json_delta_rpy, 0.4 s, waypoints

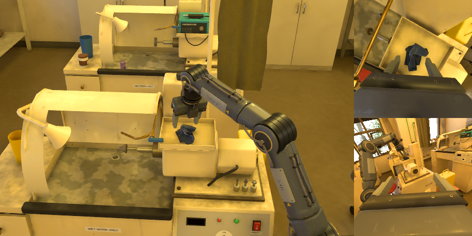R 337 -95 1078, 34 94 -7, 93 -34 -16, 110. L 456 586 1037, 32 13 -94, 38 -92 0, 68. Camera -701 552 1767, 85 5 -52, 6 -100 1

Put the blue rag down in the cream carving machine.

{"right": {"position": {"x": -0.2, "y": -0.1, "z": 0.0}, "rotation": {"roll": 0.0, "pitch": -0.1, "yaw": 0.0}}, "left": {"position": {"x": -51.5, "y": -33.1, "z": 53.8}, "rotation": {"roll": 1.6, "pitch": -0.5, "yaw": 1.4}, "grip": 0.84}}
